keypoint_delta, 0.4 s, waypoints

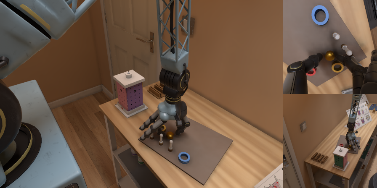R 111 611 579, 1 100 0, -100 1 -8, 42, tips 0 -35 175, 30 124 158, 0 30 177, -30 121 160. Base. Camera 1474, -2 57 82, 100 3 0

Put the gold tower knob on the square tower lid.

R500511500505500500495500499t500498501i500501499m500503501r500504496 B500500500
